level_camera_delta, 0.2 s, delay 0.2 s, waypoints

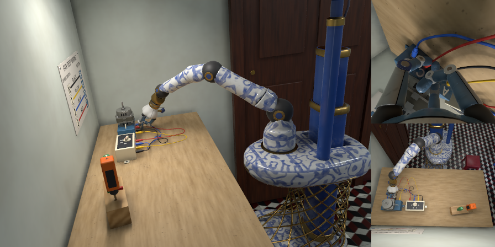R -307 633 1512, -57 81 15, 14 28 -95, 8, tips 0 -11 144, -18 -10 95, 1 5 141. Base. Camera 664, -4 39 92, 100 10 0

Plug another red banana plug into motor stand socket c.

R501501498500500499511t500485500i500500501m499486495 B500500500
